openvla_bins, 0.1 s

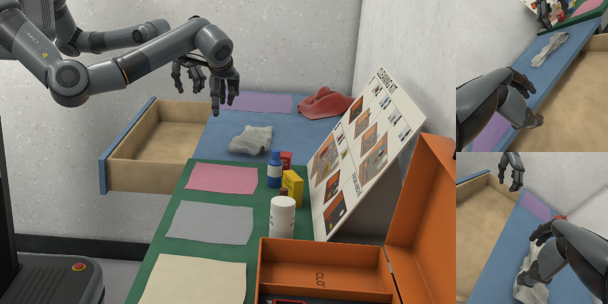R -18 -128 1504, -1 90 43, 30 -41 86, 72, tips 17 2 124, 28 91 124, 6 91 125, -13 41 67. L -129 -207 1803, 12 95 28, -86 -4 51, 45, tips 17 -16 124, 26 -78 124, 6 -78 124, -13 -41 67. Base. Camera 1336, 3 -93 -36

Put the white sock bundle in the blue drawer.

128 128 128 128 128 128 192 128 128 128 128 128 128 128 128 128 128 128 128 128 128 128 128 128 128 120 128 128 128 128 128 128 128 128 128 128 128 128 133 128 128
